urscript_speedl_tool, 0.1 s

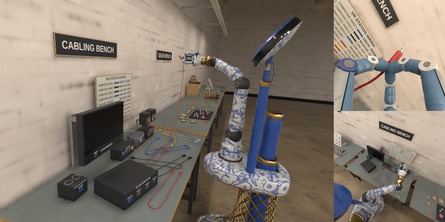R 111 -11 1604, -98 -3 17, 16 -50 85, 0, tips 0 -9 133, 5 3 130, -7 6 134. Base. Camera 702, 1 24 97, 100 -6 0

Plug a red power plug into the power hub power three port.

speedl(in_tool([0.066, 0.040, 0.007, -0.21, 0.03, -0.02]), a=5)
rq_move(216)
set_thumb([0.000, 0.000, 0.000])
set_index([0.000, 0.000, 0.000])
set_middle([0.000, 0.000, 0.000])
set_base([0.000, 0.000, 0.00])
